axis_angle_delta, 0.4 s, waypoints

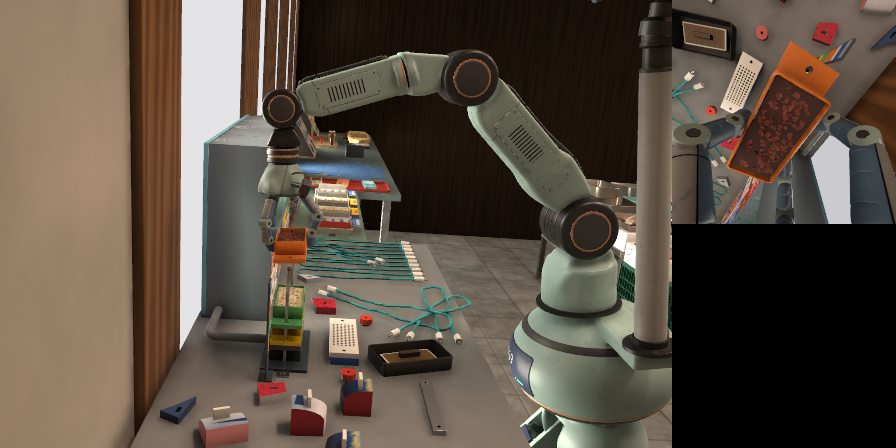R 549 55 231, -7 5 -100, 100 1 -7, 68, tips 0 -48 146, 33 21 146, -33 21 146. Base. Camera 468 1254 577, -1 -97 -25, -100 0 7

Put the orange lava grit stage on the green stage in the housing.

position: 0.0 -0.1 -1.1; rotation: 0.61 0.36 -0.71 0.9; gripper: 5.3; thumb: 0.0 1.3 -0.2; index: -0.2 -0.8 -0.1; middle: 0.4 -0.9 -0.2
base: 0.0 0.0 0.0
